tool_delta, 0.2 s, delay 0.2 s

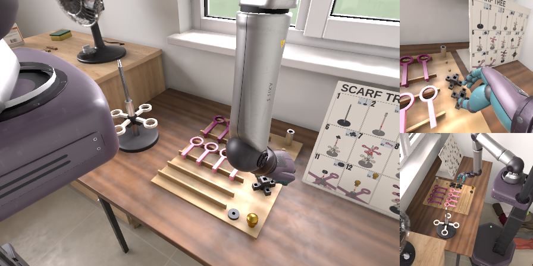R 168 491 455, -8 92 38, 98 0 22, 34, tips 15 22 125, 24 71 125, 6 71 126, -10 40 66, -21 39 60. Base. Camera 563, -2 61 79, 100 3 0

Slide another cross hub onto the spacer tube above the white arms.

R489499528500500501500t500499500i500500500m500500500r500500500l500500500 B500500500
